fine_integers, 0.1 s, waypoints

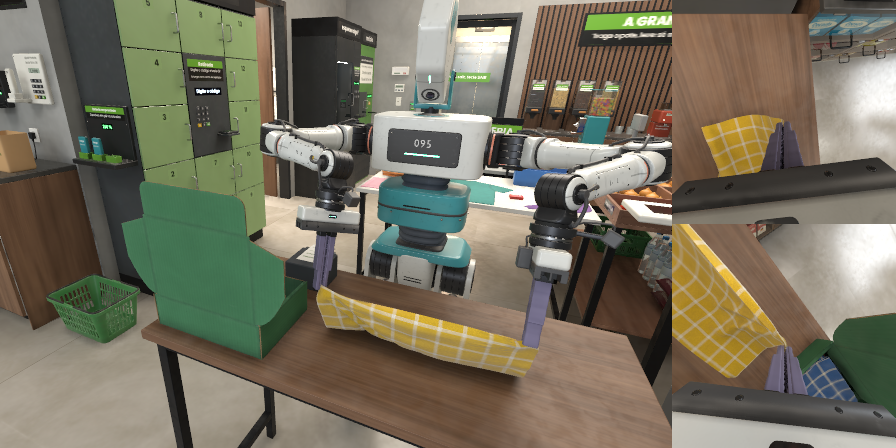R 568 -108 147, 28 1 -96, 67 -72 19, 2. L 566 307 145, 27 1 -96, 96 2 27, 2. Base. Camera 1186 205 558, -85 -38 -36, -42 91 2
56812,-10759,14665,27963,11303,3969,223,56647,30708,14514,20597,20981,2888,179,0,0,0

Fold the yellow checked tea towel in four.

57701,-10763,14623,27649,11420,4497,213,57529,30697,14560,20369,20740,3327,84,12,-4,-4
